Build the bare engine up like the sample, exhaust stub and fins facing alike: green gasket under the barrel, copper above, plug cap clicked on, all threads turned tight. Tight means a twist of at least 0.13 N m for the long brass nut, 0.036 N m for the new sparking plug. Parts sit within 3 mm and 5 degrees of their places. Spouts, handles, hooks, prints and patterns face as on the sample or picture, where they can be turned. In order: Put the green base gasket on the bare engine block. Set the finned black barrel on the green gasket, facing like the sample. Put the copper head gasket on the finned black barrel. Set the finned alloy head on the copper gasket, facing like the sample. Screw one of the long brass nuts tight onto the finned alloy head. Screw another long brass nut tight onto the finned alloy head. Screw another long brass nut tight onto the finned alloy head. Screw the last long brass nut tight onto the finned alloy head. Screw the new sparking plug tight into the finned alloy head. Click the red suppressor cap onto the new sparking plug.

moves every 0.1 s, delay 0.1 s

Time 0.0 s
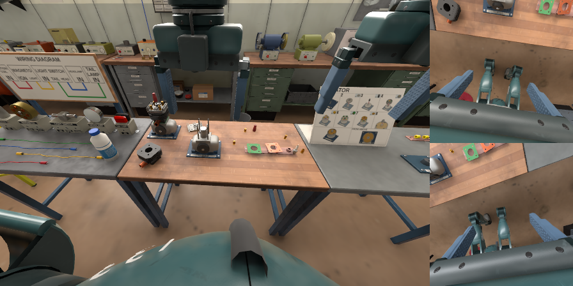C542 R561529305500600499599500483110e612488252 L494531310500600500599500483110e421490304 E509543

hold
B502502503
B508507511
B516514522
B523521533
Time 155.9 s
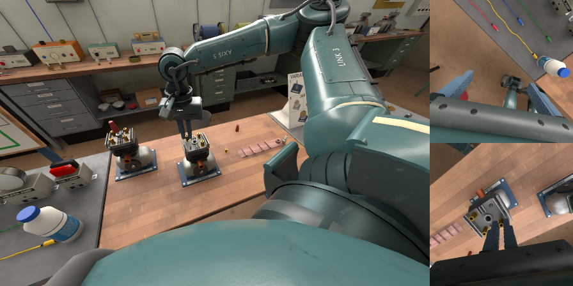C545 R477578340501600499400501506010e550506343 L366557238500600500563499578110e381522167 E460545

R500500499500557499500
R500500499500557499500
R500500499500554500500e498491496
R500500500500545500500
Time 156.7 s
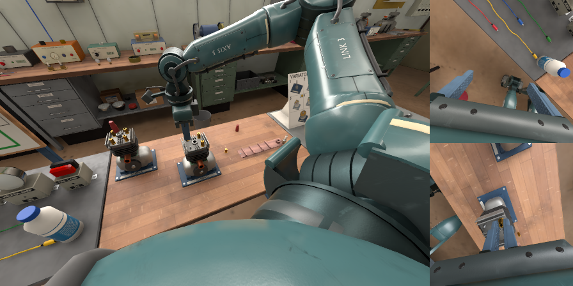C545 R477578340501600499480501598010e549500340 L366557238500600500563499578110e381522167 E460545

hold
hold
R500500500500498500510
R500500500500494500500
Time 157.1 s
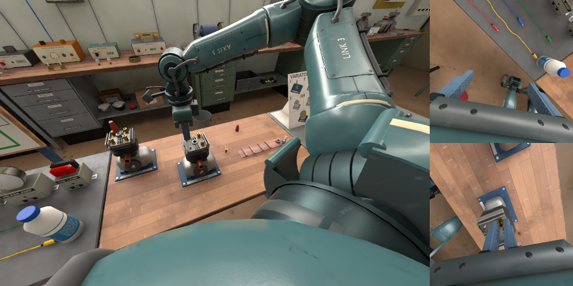C545 R477578340501600499481501598010e549500340 L366557238500600500563499578110e381522167 E460545

R500500500499486500500
R500500500499476500500
R500500500500462500500
R500500500500451500500e501504502
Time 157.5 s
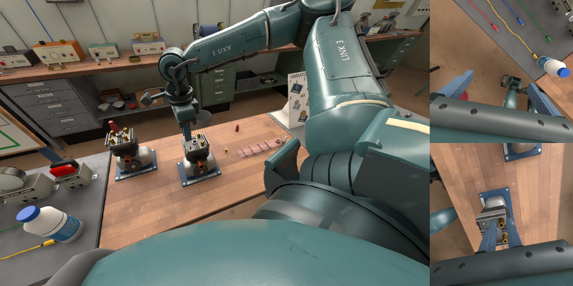C545 R478578340501600499456502590020e549502341 L366557238500600500563499578110e381522167 E460545

R500500500500445500500
R500500500500444501500
R500500500500444501500
R500500500500445500500e501506502
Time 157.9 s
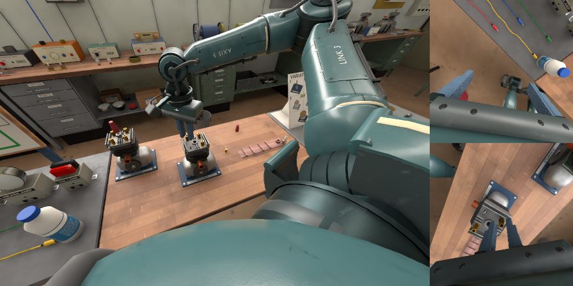C545 R478578340501600499406501533020e550505342 L366557238500600500563499578110e381522167 E460545

R500500500500444500500
R500500500500443500500
R500500500500444501500e501506502
R500500500500445501500
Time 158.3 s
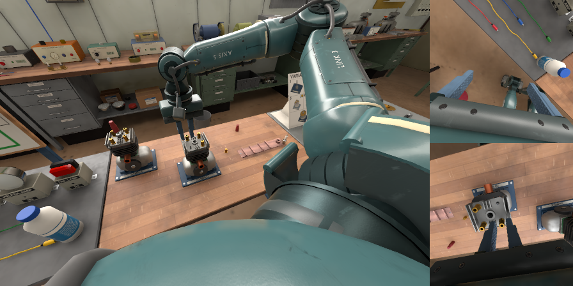C545 R478578340501600499411501454020e550507343 L366556238500600500563499578110e381522167 E460545

R500500500500445501500
R500500500500444500500e500505502
R500500500500443500500
R499500500500444500500
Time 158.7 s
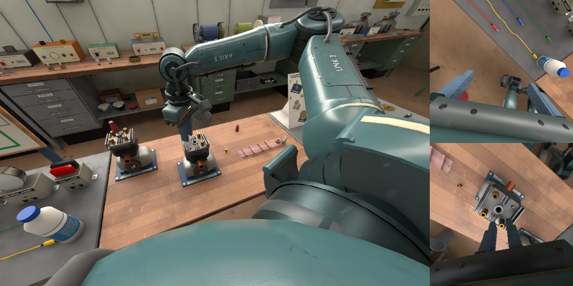C545 R477578340501600499471500404020e551510344 L366557238500600500563499578110e381522167 E460545

R500501500500444500500e501505501
R500500500500445500500
R500500500499445500500
R500500500499444500500e500503501
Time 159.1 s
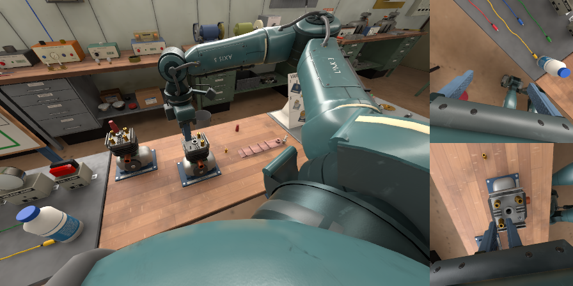C545 R477578340501600499548499412020e551512345 L366557238500600500563499578110e381522167 E460545

R500500500500444501500
R500499500500444501500
R501500500500444500500
R500501500500444500500e500504501
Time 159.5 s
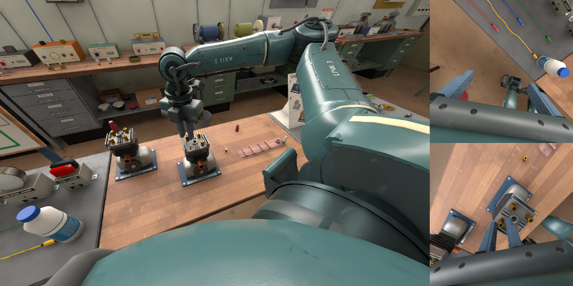C545 R478578340501600499596499474020e551514345 L366557238500600500563499578110e381522167 E460545

R500500500500444500500
R500500500500444500500
R500500500500444500500e500503501
R500500500500443500500
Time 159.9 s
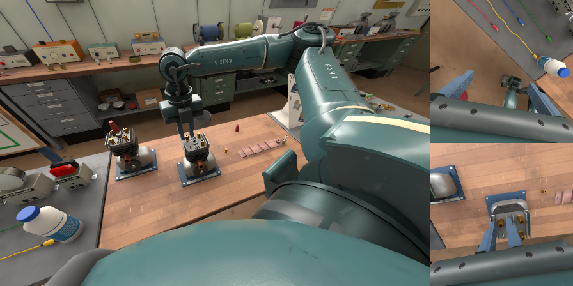C545 R478578340501600499586499551020e551516346 L366557238500600500563499578110e381522167 E460545

R500500500500444500500
R500501500499446500500e500504501
R500500500499455500500
R500500500500467500500
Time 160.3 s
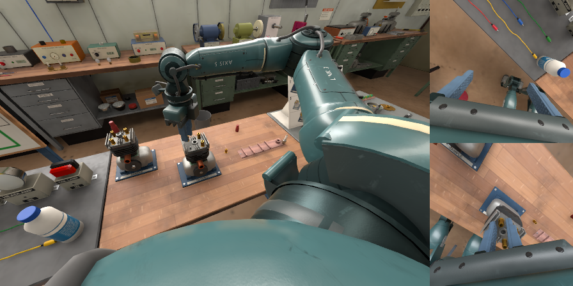C545 R478578340501600499525501597020e551518346 L366557238500600500563499578110e381522167 E460545

R500500500500482501500
hold
R500500500500499500500
R500500500500500500494
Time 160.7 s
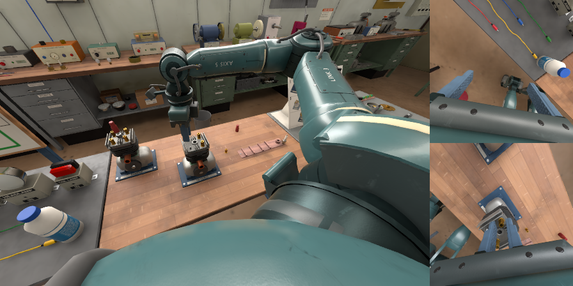C545 R477578340501600499503501600020e552519346 L366557238500600500563499578110e381522167 E460545

hold
R500500500500500500494
hold
R500500500500500500497
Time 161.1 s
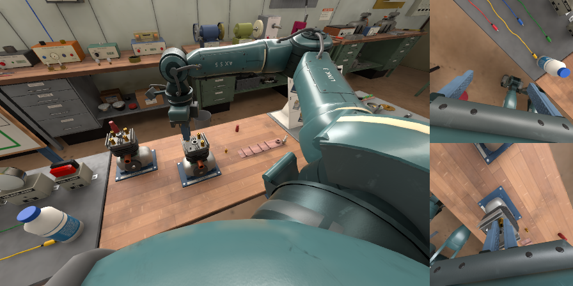C545 R477578340501600499502501600010e552519346 L366557238500600500563499578110e381522167 E460545

hold
R500500500500502500497
R500500500500511500500
R500500500500523500500
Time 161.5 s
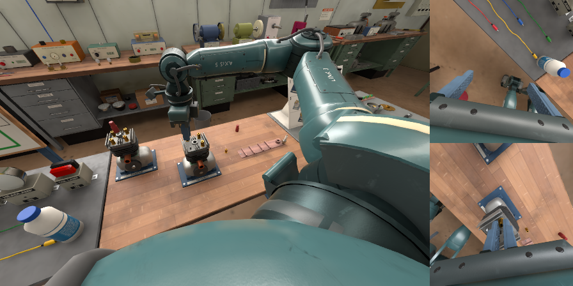C545 R478578340501600499505501600009e552519346 L366557238500600500563499578110e381522167 E460545

R500500500500538499500e499494499
R500500500500549499500
R500500500500555499500
R500500500500556500500
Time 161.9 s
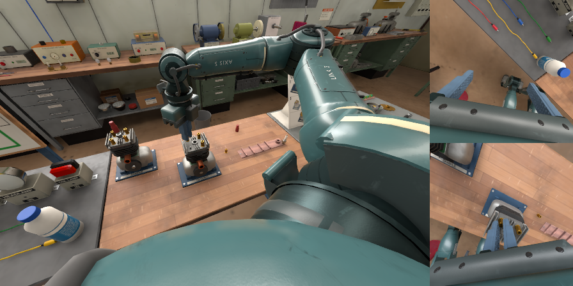C545 R478578340501600499559500581009e551517346 L366557238500600500563499578110e381522167 E460545

R500500500500555500500e500493498
R500500500500556499500
R500500501500556499500
R500500501500556499500
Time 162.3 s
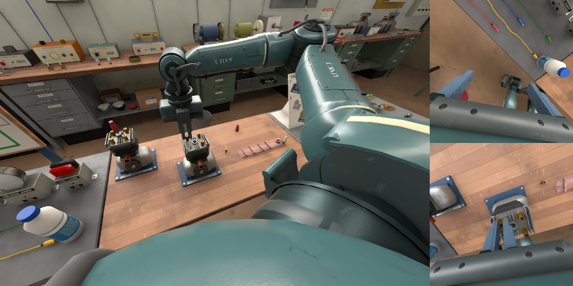C545 R477578340501600499599499514009e551515345 L366557238500600500563499578110e381522167 E460545

R501500501500556500500
R501500501500556499500e500495499
R501500501500556499500
R501500501501556499500
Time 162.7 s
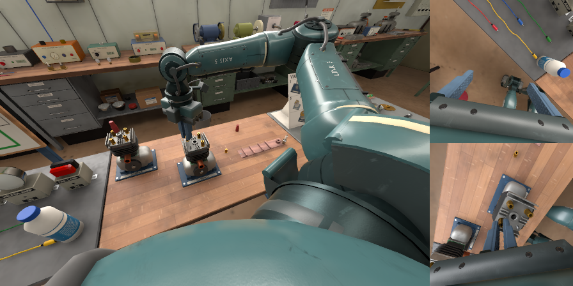C545 R477578340501600498579499439009e551514345 L366557238500600500563499578110e381522167 E460545

R501500500501556499500e499493498
R501500500500556499500
R501500500500556499500
R501500500500556499500e499493498
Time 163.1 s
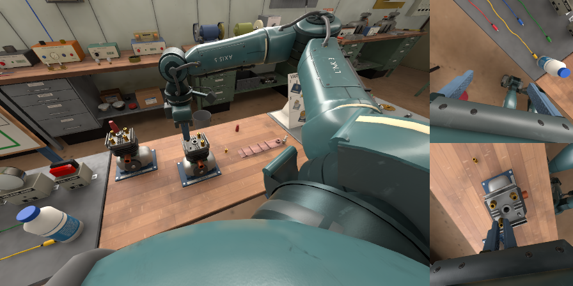C545 R477578340500600499511499401009e551512345 L366557238500600500563499578110e381522167 E460545

R501500500500555499500
R501500500500556499500
R501500500500556499500
R501500500500556499500e498492498
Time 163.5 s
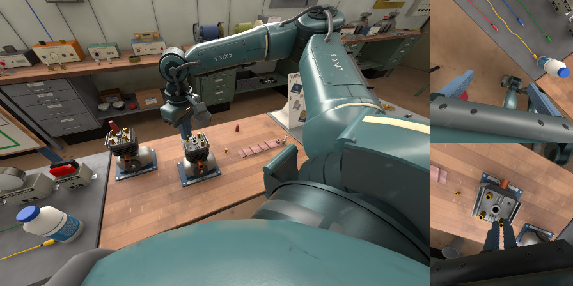C545 R477578340500600499436500423009e551510344 L366557238500600500563499578110e381522167 E460545

R501500499499556499500
R501500499499556499500
R501500499500556499500e497492497
R501500499500555499500
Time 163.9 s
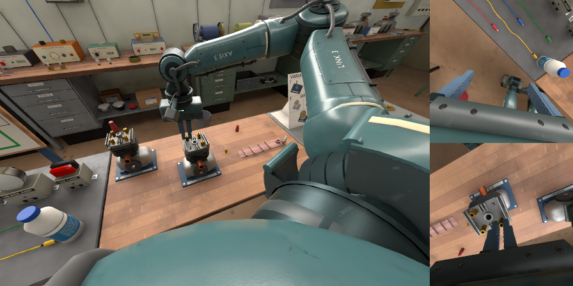C545 R477578340500600499400500493009e550507343 L366557238500600500563499578110e381522167 E460545

R501500499499556499500
R500500499499556499500e497491497
R500500499500555499500
R500500499500554499500
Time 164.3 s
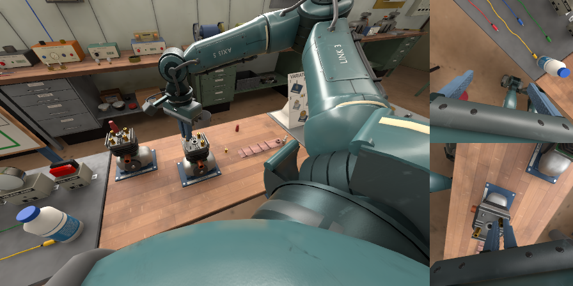C545 R477578340501600499425501566009e550504342 L366557238500600500563499578110e381522167 E460545

R500500500500545500500
R500500500500532500500
R500500500500518500500
hold
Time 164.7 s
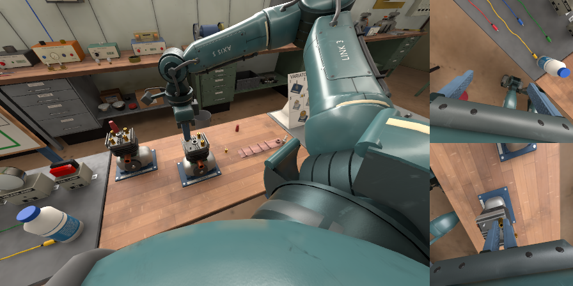C545 R477578340501600499474501596009e549501341 L366557238500600500563499578110e381522167 E460545

hold
hold
R500500500500498500511
R500500500500494500500
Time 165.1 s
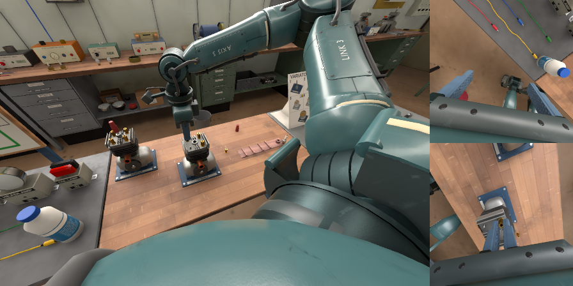C545 R477578340501600499476501597010e549501341 L366557238500600500563499578110e381522167 E460545

R500500500500481500500e499500500
R500500500500468500500
R500500500500455500500
R500500500500447500500
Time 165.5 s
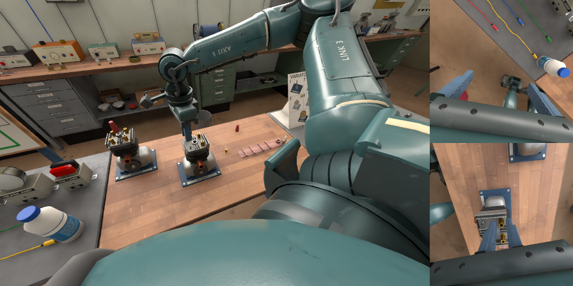C545 R477578340501600499445501584020e549502341 L366557238500600500563499578110e381522167 E460545

R500500500500443500500
R500500500499442500500e501506502
R500500500500442500500
R500500500500442500500
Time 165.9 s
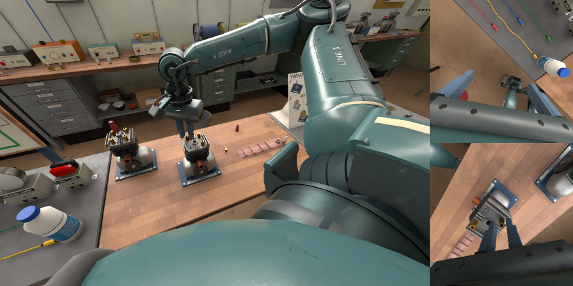C545 R478578340501600499402501518020e550505342 L366557238500600500563499578110e381522167 E460545

R500500500500441501500
R500500500499442501500e502506502
R500500500500442500500
R500500500500442500500
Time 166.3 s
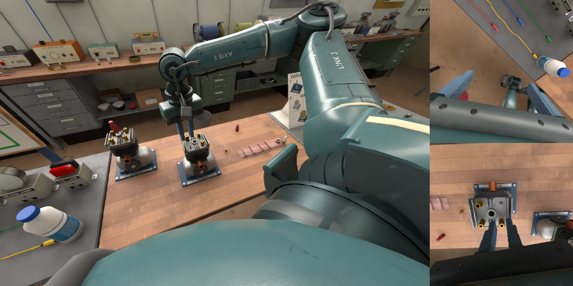C545 R477578340501600499421500439020e551508343 L366556238500600500563499578110e381522167 E460545

R500500500500442500500e501506502
R500500500500443501500
R500500500500442501500
R500501500500441500500e500503501
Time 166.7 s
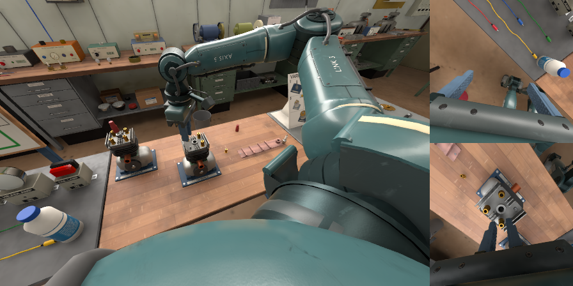C545 R477578340501600499492499400020e551511344 L366557238500600500563499578110e381522167 E460545

R500500500500442500500
R500500500500442500500
R500500500499442500500
R500500500499442500500e501504501
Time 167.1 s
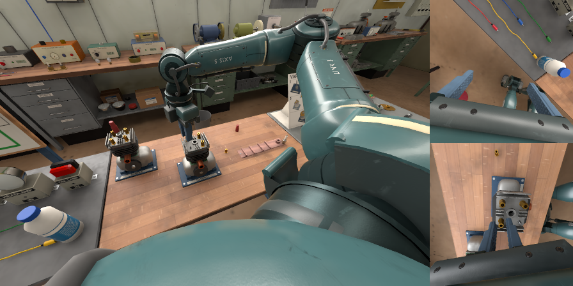C545 R478578340501600499568499427020e551513345 L366557238500600500563499578110e381522167 E460545

R500500500500442501500
R500500500500441501500
R500500500500441500500e500503501
R500500500500442500500
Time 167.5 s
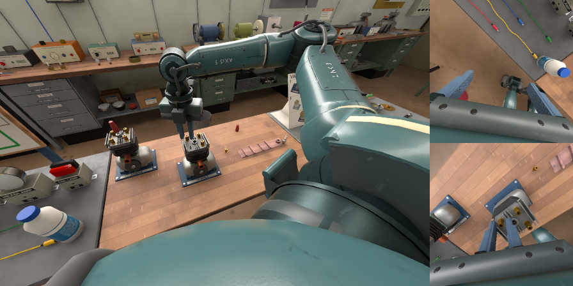C545 R477578340501600499600499502020e551515345 L366557238500600500563499578110e381522167 E460545

R500500500500443500500
R500500500500442500500
R500500500500442500500e501503501
R500500500500444501500
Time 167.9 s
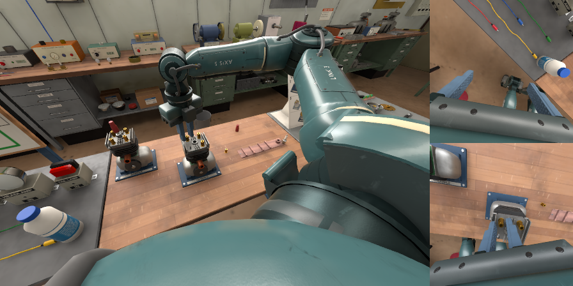C545 R477578340501600499566500575020e551517346 L366557238500600500563499578110e381522167 E460545

R500500500500449500500
R500500500500459500494e500501500
R500500500500476500500
R500500500500491500494
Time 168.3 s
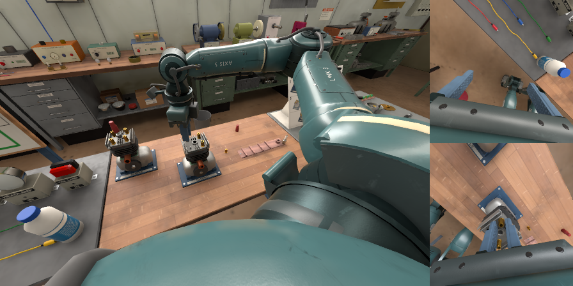C545 R477578340501600499506501600014e551518346 L366557238500600500563499578110e381522167 E460545

R500500500500499500495
R500500500500500500497
hold
R500500500500502500497
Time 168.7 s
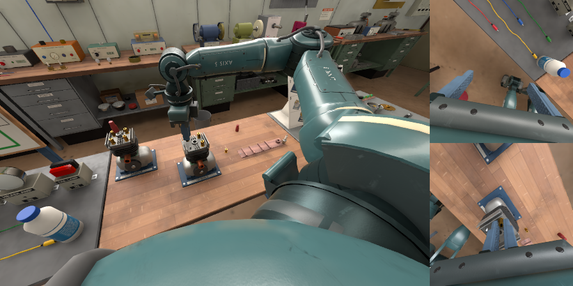C545 R477578340501600499502501600010e551518346 L366557238500600500563499578110e381522167 E460545

R500500500500512500500
R500500500500524500497
R500500500500539500500
R500500500500551500500e500495499
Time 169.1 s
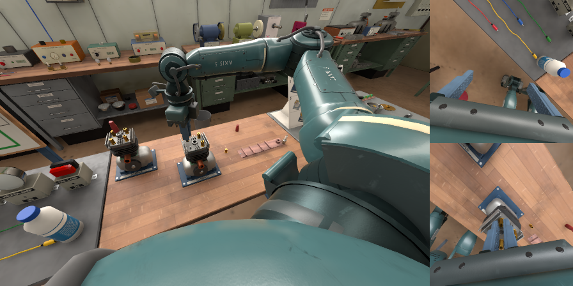C545 R477578340501600499526500597010e551518346 L366557238500600500563499578110e381522167 E460545

R500500500500556500500
R500500500500558499500
R500500500500558499500e499495499
R500500500500558500500
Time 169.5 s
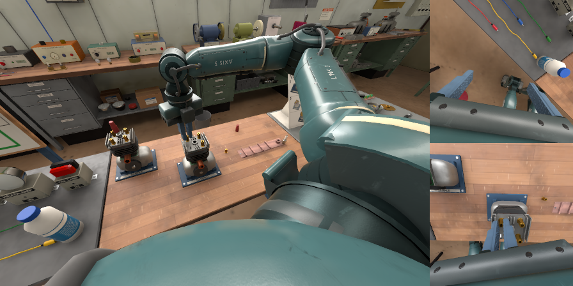C545 R477578340501600499587500549010e551517346 L366557238500600500563499578110e381522167 E460545

R500500501500558500500
R500500501500557499500e500495499
R501500501500558499500
R501500501500558499500
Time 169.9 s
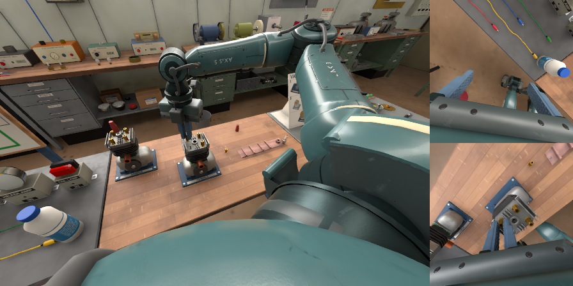C545 R477578340501600499595499469010e551515345 L366557238500600500563499578110e381522167 E460545

R501500500500558500500e500493498
R501500500501557499500
R501500500500558499500
R501500500500558499500
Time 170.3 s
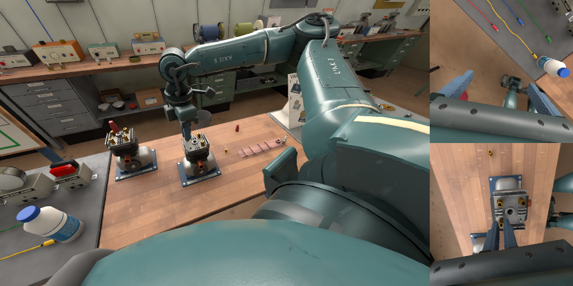C545 R477578340501600499541499409010e551512345 L366557238500600500563499578110e381522167 E460545

R501500500500558499500e499495499
R501500500500558499500
R501500500500558499500e499492498
R501500500500558499500
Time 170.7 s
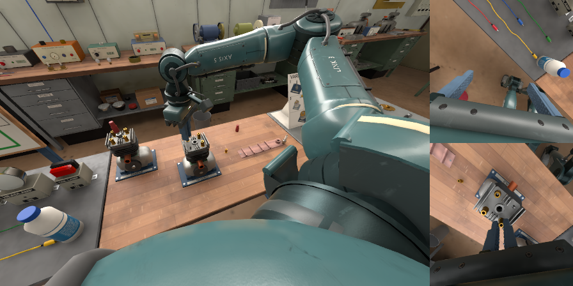C545 R477578340501600499459499409010e551511344 L366557238500600500563499578110e381522167 E460545

R501500500500557499500
R501500500500555499500e499494498
R501500499500546499500
R501500499500534499500
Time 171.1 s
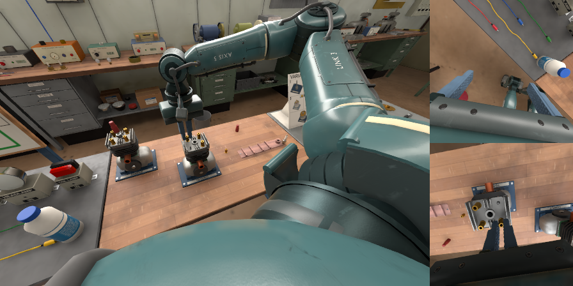C545 R477578340501600499406500465010e550508344 L366557238500600500563499578110e381522167 E460545

R501500499500519499500
hold
hold
hold
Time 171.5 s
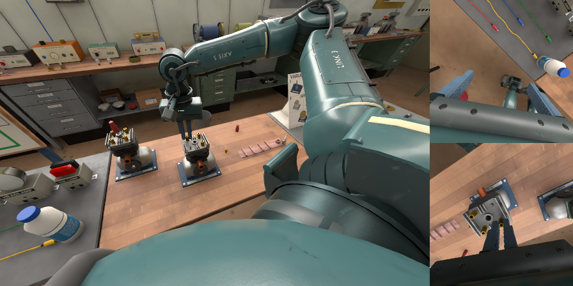C545 R477578340501600499401501489010e550507343 L366557238500600500563499578110e381522167 E460545

R501500499500513500500
R501500499500526500500e499495498
R501500499500533499500
R501500499500531499500
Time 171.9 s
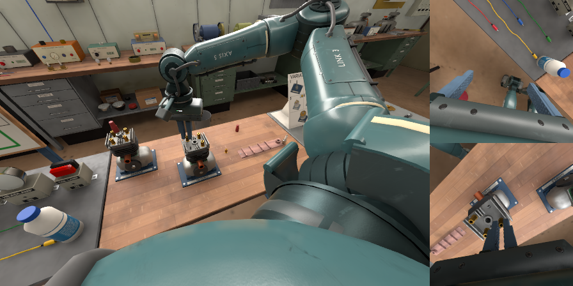C545 R477578340500600499401500512010e550507343 L366557238500600500563499578110e381522167 E460545

R500500499500520500500
R500500499500508500500
hold
hold
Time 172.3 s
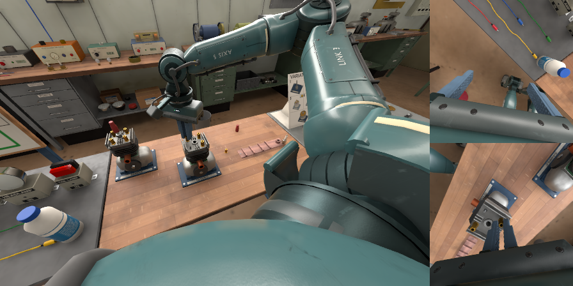C545 R477578340501600499407501536010e550505342 L366557238500600500563499578110e381522167 E460545

R500500499499514500500
R500500499499529500500
R500500499500536499500e498494498
R500500500500534499500
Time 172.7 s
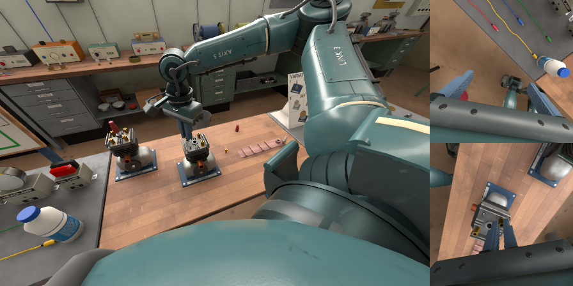C545 R477578340500600499419501559010e550505342 L366557238500600500563499578110e381522167 E460545

R500500500500522500500
hold
R500500500500502500500
hold
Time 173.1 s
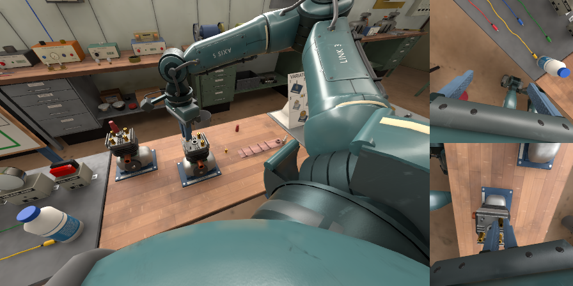C545 R477578340501600499437501577010e549504342 L366557238500600500563499578110e381522167 E460545

hold
R500500500500512500500
R500500500500524500500e498495498
R500500500500530500500
R500500500500529500500
